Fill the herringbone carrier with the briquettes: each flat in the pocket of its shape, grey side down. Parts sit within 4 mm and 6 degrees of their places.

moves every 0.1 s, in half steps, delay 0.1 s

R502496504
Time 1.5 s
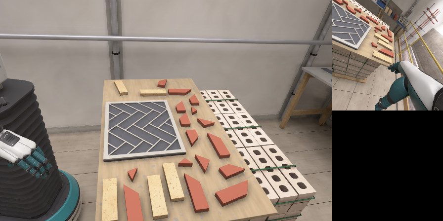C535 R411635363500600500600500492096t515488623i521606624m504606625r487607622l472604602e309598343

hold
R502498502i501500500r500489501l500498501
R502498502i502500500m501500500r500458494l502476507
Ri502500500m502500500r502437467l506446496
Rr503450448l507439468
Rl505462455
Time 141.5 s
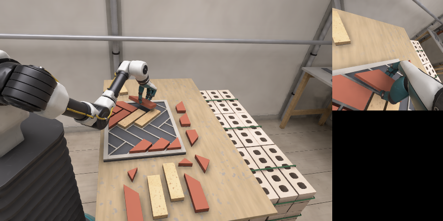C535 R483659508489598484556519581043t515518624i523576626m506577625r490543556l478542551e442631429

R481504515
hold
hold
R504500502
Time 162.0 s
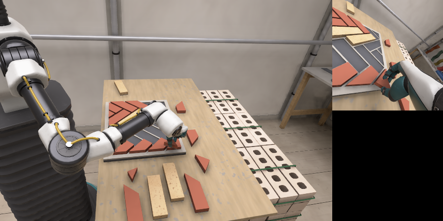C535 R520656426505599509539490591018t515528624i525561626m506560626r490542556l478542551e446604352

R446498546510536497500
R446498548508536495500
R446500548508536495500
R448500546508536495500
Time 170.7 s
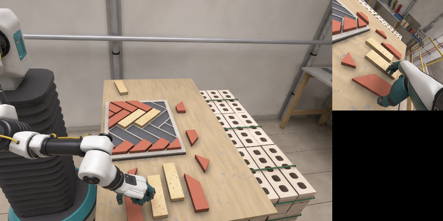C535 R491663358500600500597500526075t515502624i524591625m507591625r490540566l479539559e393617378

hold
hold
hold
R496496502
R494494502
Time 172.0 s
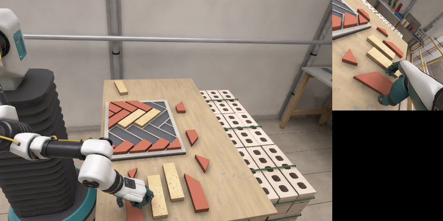C535 R490669358500600500597500525063t515507624i524585625m506585625r490540566l479539559e392618379

R496512502t500504500i500495500m500495500
R496506504t500504500i500495500m500495500
Rt500504500i500495500m500495500
R498496502t500504500i500495500m500495500
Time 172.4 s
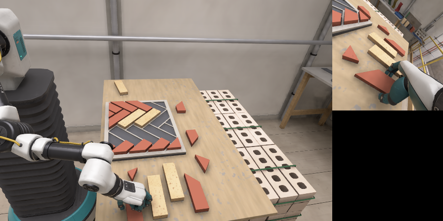C535 R490671358500600500597500525052t515512624i524579625m506579626r490540566l479539559e392619380

Rt500504500i500495500m500498500
Rt500504500i500501500m500500499
Rt500500499i500499500m500499500
Rt501512498i499493499m500493498r500500499l500501499
Rt502525495i498486497m499486496r500500497l500501498
Rt503534491i498482496m499482494l501500497
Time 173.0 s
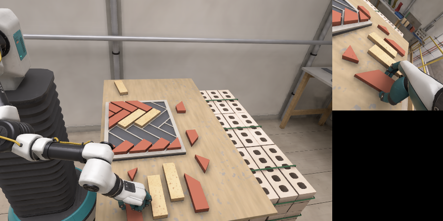C535 R490671358500600500597500525045t515516624i524576625m507576625r490540565l479539558e392619380

Rr500500497l501500497
R498492502t503534491i499482496m500483495r500500497
R498480502r500500497l500500498
R498464504r500500497l500500498
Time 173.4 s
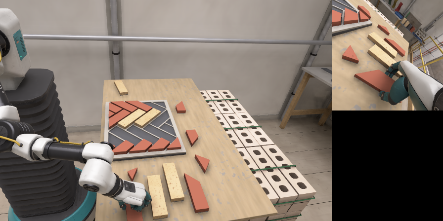C535 R490671358500600500597500525044t515517624i524575625m506575625r490540562l479539555e392619380

R497444512500502500500
R496432526500508502500t503535490r500501497l500501498
R494438552498520504500
R494454580500530506500
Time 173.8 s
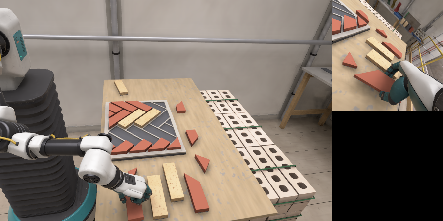C535 R490660361499600500598501521043t515516624i524574625m507575625r490540558l479540553e389618377

R495474598500536506500r499501499l500501499
R496486602499538508500
R496494602501538508500
R496494600501538508500r500502499l500501499
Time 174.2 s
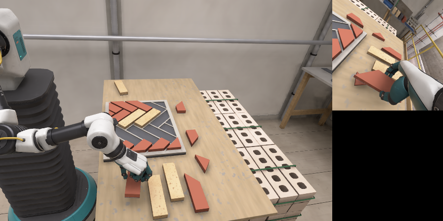C535 R488656381494600500600506495043t515516624i524575625m507575625r490541557l478541552e390629388

R496496600501538508500
R496496602501538508500
R496496602501538508500
R494494602501538508500
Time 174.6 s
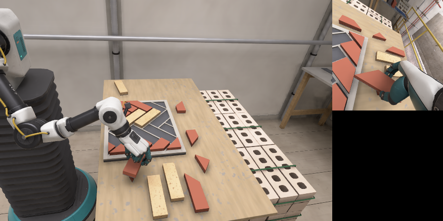C535 R488656402489599504594511467043t515516624i524575625m507575625r490543556l478542551e397637411

R494496602503538508500
R495498598504536506500
R495498594504534506500
R495498588504532506500
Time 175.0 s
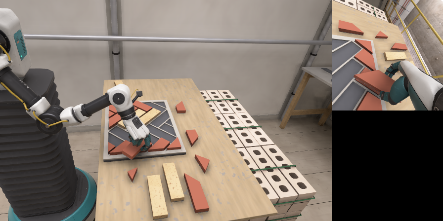C535 R487657423487599510581517443043t515516624i524575625m507575625r490543556l478542551e401638434

R497498570504526504500
R496498548502518504500
R496496522502510502500
R497496508
